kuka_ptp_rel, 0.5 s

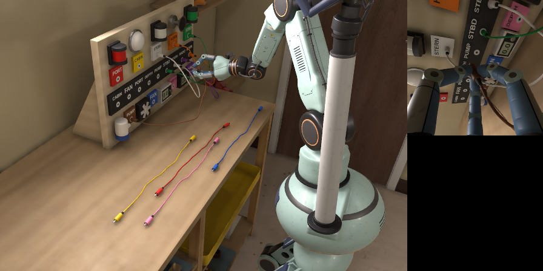R joints 41 24 123 127 60 42, 532 -252 224, 97 6 -25, -26 26 -93, 9, tips 0 -14 144, 11 6 144, -10 6 144. Torso joints 283. Base. Camera -104 1043 877, 34 -76 -56, -90 -44 4

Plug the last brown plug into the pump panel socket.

PTP_REL {A1 -9.21, A2 10.05, A3 -10.23, A4 9.88, A5 -3.37, A6 -4.18}
GRIP(10.2)
SET_thumb({thumb_x 0.0, thumb_y 5.7, thumb_z -3.9})
SET_index({index_x -4.1, index_y -3.9, index_z -4.6})
SET_middle({middle_x 3.8, middle_y -4.3, middle_z -4.6})
